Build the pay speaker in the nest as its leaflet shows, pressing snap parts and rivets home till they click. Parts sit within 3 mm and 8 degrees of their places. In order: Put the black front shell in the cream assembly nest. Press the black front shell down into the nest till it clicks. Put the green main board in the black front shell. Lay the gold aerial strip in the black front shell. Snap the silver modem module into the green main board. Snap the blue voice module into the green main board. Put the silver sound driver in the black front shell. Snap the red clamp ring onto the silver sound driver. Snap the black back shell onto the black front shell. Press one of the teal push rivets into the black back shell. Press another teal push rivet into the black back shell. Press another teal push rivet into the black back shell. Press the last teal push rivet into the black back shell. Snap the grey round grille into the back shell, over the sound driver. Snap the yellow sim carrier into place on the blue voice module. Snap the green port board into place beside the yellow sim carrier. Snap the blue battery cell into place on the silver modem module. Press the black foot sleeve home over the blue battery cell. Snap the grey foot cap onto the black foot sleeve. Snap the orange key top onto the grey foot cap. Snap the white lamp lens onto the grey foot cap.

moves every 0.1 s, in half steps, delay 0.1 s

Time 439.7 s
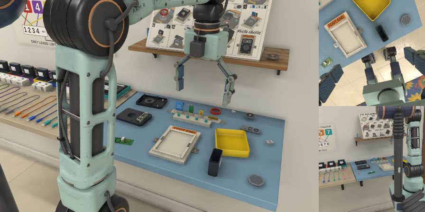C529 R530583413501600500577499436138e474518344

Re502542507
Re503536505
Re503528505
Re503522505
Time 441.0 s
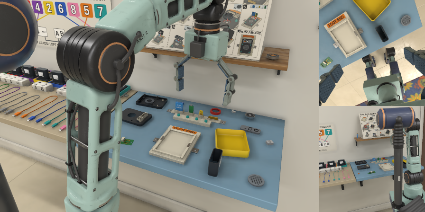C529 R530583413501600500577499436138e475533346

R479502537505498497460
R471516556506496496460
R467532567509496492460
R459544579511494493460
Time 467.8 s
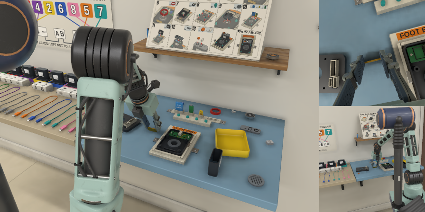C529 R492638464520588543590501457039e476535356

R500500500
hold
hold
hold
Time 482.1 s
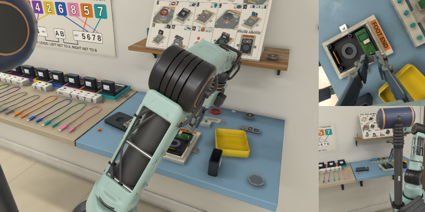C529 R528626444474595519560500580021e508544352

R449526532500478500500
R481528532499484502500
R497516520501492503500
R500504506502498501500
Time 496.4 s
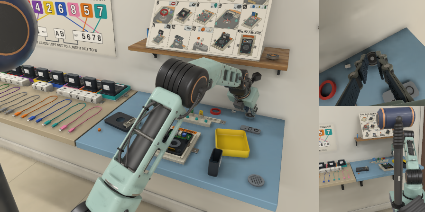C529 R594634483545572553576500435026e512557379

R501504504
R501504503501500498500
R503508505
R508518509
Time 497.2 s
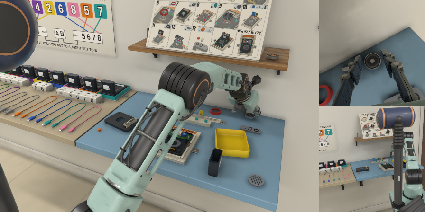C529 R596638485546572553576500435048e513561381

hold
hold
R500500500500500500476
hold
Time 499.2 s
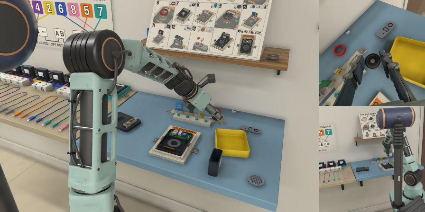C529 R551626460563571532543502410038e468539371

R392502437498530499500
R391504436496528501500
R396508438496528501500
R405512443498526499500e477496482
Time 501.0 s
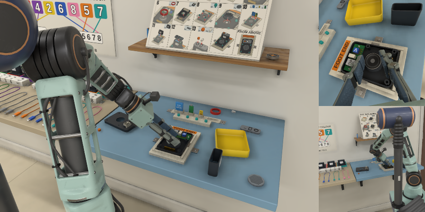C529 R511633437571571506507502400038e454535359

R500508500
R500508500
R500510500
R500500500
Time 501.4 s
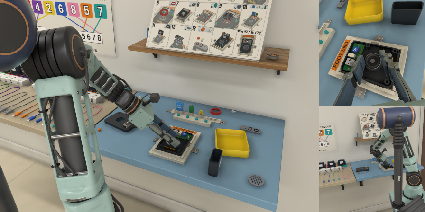C529 R511634437571570507507502400038e454536360

hold
hold
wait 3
R500500500500500500514
hold
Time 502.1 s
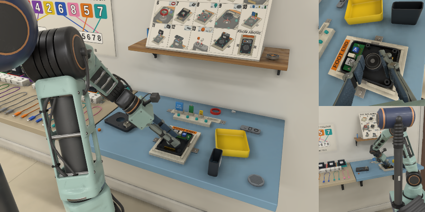C529 R511634437570571506507502400038e454536360

hold
hold
R500498500
R503482503500496500500
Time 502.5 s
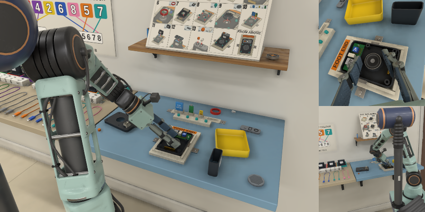C529 R511634437570571506507502400052e454536360

R509466511500492500500
R525464532500486500500
R545472555499478502500
R562484573499472502500
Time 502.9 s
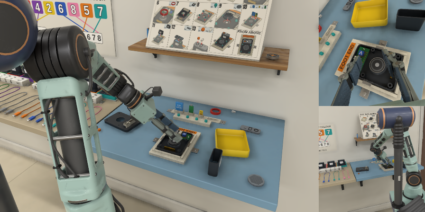C529 R513628440570571511513502401052e456535357

R569492584500468500500
R573496592500466500500
R573498592501466503500
R575500592501466503500
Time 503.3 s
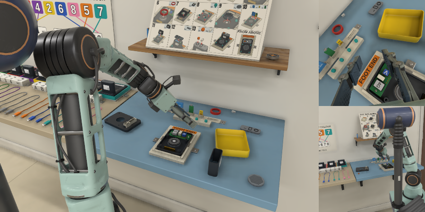C529 R528626458565572524535500406052e459537365

R575502592502466501500
R573506592502466501500
R573510590502466501500
R569518584500468500500
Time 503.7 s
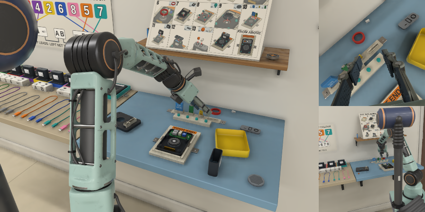C529 R544627478556573538557500418052e469542377

R561526575500470500500
R546532558502476501500
R532532538502482501500
R515520520502488501500
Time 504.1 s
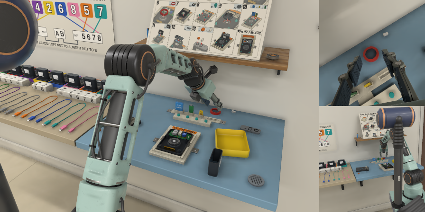C529 R558632493547574548572499431052e485550387

hold
hold
hold
R503506505
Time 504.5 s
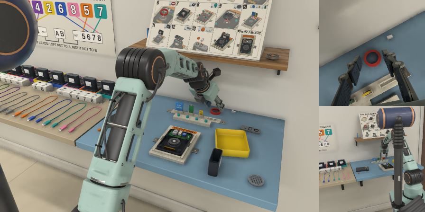C529 R559635496544574551576500435052e489552387

R503512509
R505516510
R506514508
R506512506
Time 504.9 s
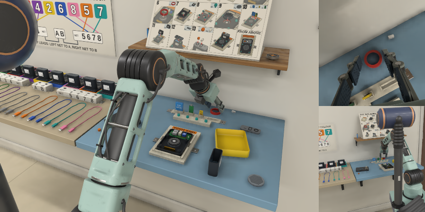C529 R560637497544574551576500435052e490554389

R506512506
R504510506
R503508503
hold
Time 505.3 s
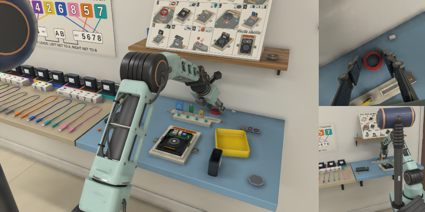C529 R561640499544574551576500435052e491556391

hold
hold
R500500500500500500479
hold
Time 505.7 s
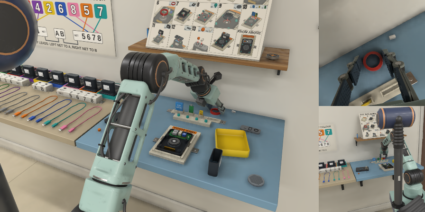C529 R561640499544574551576500435052e491556391

hold
hold
hold
hold
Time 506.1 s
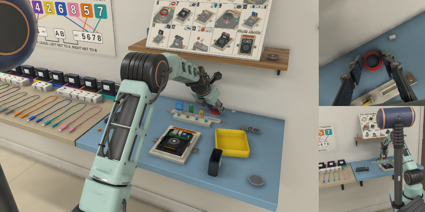C529 R562640499544574551576500435046e491556391

R498498499
R493482489500506500500
R485464474500512500500
R475452456500518500500
R466450438500522500500
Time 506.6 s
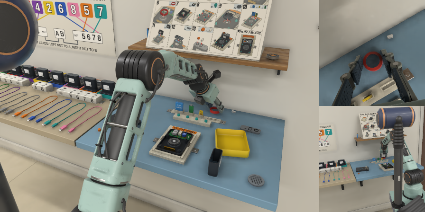C529 R560636496546574549573500432046e487553389

R448456422500528500500
R434468413499532502500
R425480408497534501500
R421488406498534499500
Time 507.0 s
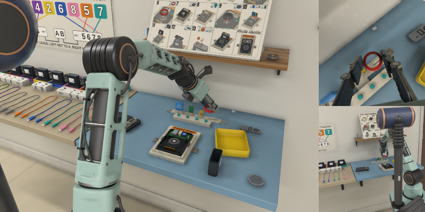C529 R549627480554574541559502419046e472543379

R420496410498534499500
R420500410496534501500
R420504410496534501500
R421508413498534499500
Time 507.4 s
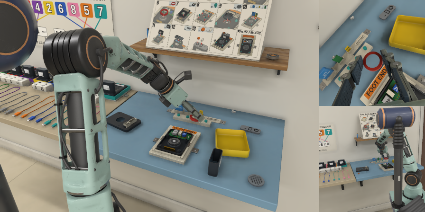C529 R532625460562573526537502407046e460537366

R428514417498532499500
R434520425497528501500
R449524443497522501500
R465524459497518501500
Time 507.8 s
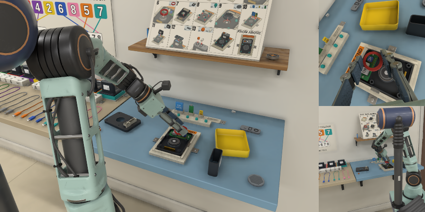C529 R516627442567573512516502401046e457534357

R484516480
hold
hold
hold
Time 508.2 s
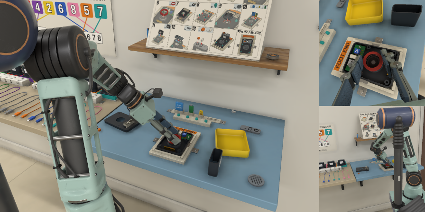C529 R511631437567574506508501400046e456534357

R498500499
R497502501
R499506502
R500508500498500499500
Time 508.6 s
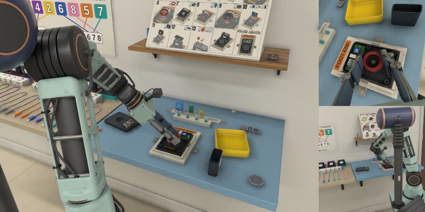C529 R511631437567574506508501400046e456535357

R500508500
R500508500
R500510500
R498512499
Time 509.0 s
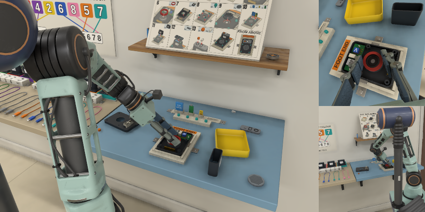C529 R511632437568573506508501400046e455535358

R500514500
R500510500
R500510500
R500514500
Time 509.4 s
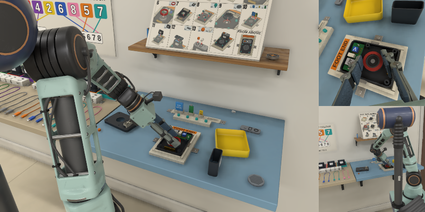C529 R511634437568573506508501400046e455535359

R500516500
R500518500
R499520502
R501502503500500500500
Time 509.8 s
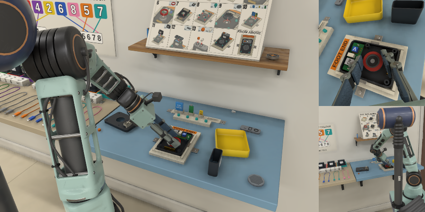C529 R511634437568573506508501400046e455535360

R499502502499500502500
hold
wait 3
R500500500
hold
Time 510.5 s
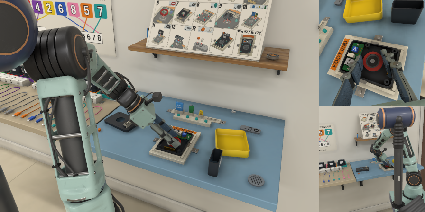C529 R511634437568573506507501400046e455535359

hold
hold
R500500500500500500510
R500500500500500500505
hold
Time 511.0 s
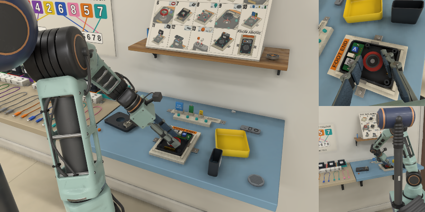C529 R511634437568573506507501400046e455535359

hold
hold
R499490502
R497476501499502502500
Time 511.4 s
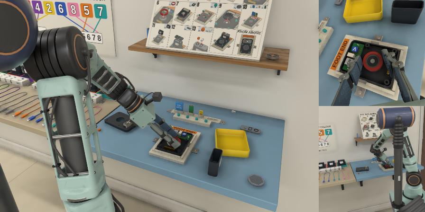C529 R511634437568573506507501400051e455535359

R488470511499506508500
R473470525499512515500
R452478543499520521500
R437486557499526527500
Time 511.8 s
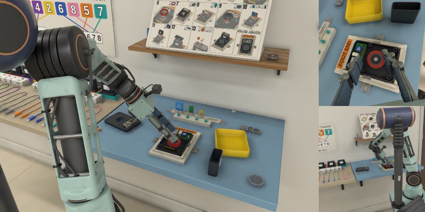C529 R508628440564577502502501400051e456535359

R425494566503530530500
R420498570504532533500
R417500573508532534500
R417502573510534535500
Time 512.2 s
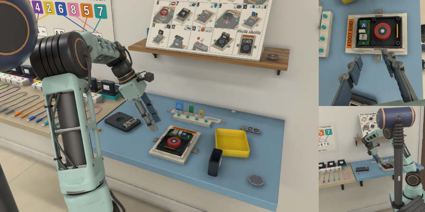C529 R493626453544589492480500402051e451542374

R417504572512534534500
R418508570513534532500
R422512563515532530500
R432516558516528527500
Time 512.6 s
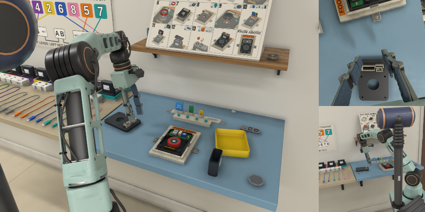C529 R474627469518598491456500410051e451550388

R447520546514524521500
R461526534511520516500
R479518518508512509500
hold
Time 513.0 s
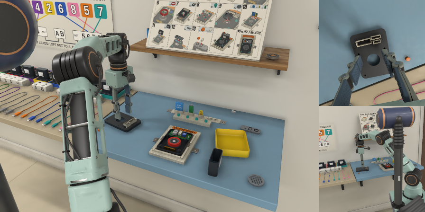C529 R462631479501600499440500420051e452554392

hold
hold
R501502498500500500540
R501506498500500500540
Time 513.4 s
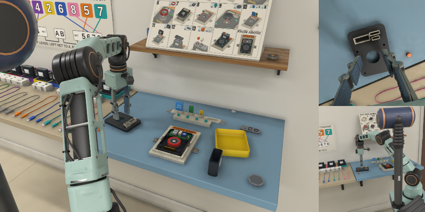C529 R461632480500600500439500421051e452554392

R501506498500500500540
R501506498500500500540
R501506498500500500530
R500508500
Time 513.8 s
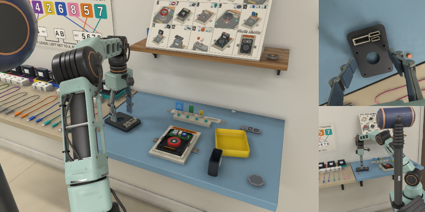C529 R461634480500600500439500421086e452554392

R500514500
R500524500
R500528500
R500526500
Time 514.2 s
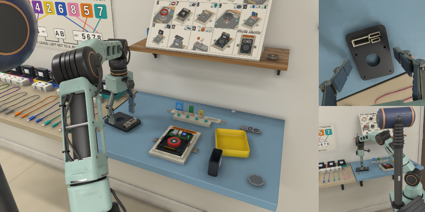C529 R461637479500600500439500421102e452554392

R501518498
R500508500
hold
R500502500
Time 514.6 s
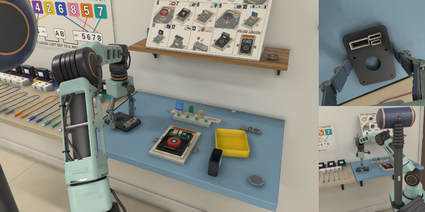C529 R461641479500600500439500421102e452554393

hold
hold
R500498500500500500476
hold
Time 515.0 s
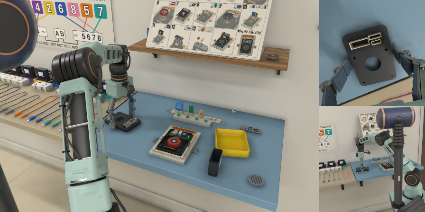C529 R461641479500600500439500421102e452554393

hold
hold
hold
hold
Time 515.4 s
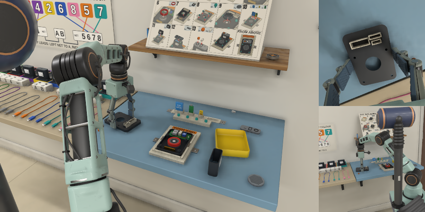C529 R461641479500600500439500421093e452554393

R500498500500498500500
R505484497500488500500
R511468491500476500500
R523462482500466500500
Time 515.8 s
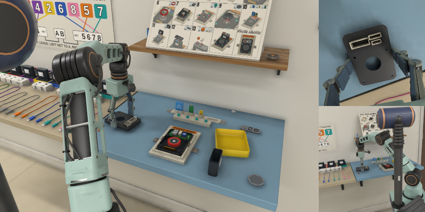C529 R462639479500600500444500417093e452554393

R537466472500460500500
R550476464499452502500
R559482456499446502500
R565488450500440500500
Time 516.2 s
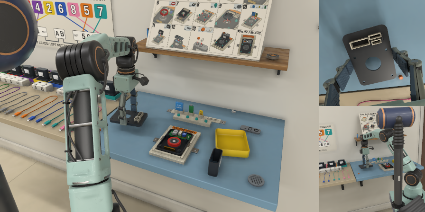C529 R471632472499600500475500403093e457549387

R571490446501434498500
R573496446500434500500
R573498444498434499500
R573500446498434499500
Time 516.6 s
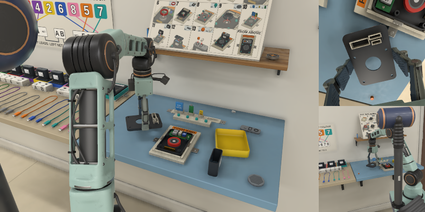C529 R487631460499600500524500403093e465542378

R573500446501434498500
R568502449500436500500
R564502452498440499500
R558504458498448499500
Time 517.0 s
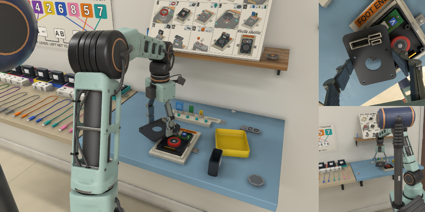C529 R502631448500600499567500426093e471539370

R550504464499454497500
R542506468499460497500
R534506473500468500500
R520504484500482500500
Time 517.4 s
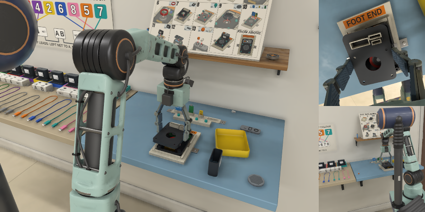C529 R512632441501600498588499452093e474537366

hold
hold
hold
hold
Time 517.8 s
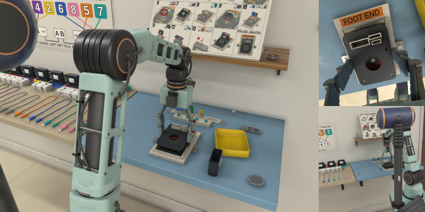C529 R514632439501600498590499457093e475537365

R500502500
R500504500
R500506500
R500508500
R500508500
